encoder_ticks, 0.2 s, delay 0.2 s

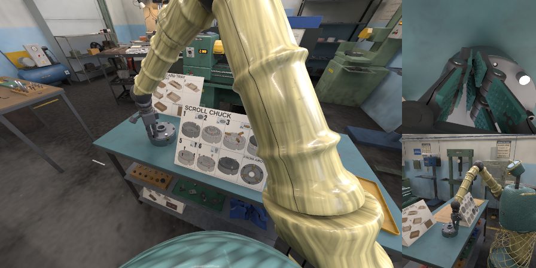R joints 140 -2 25 97 -19 -46 116, 744 22 84, 1 2 -100, 99 15 1, 6. Torso joints 556. Base. Head -20 40. Camera 130 -30 554, 72 -27 -64, -35 -94 0
3640,2023,2336,3155,1827,1529,3372,6,556,0,0,2048,1816,2504

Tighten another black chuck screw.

3665,1965,2276,3154,1944,1542,3614,19,556,0,0,2048,1817,2504
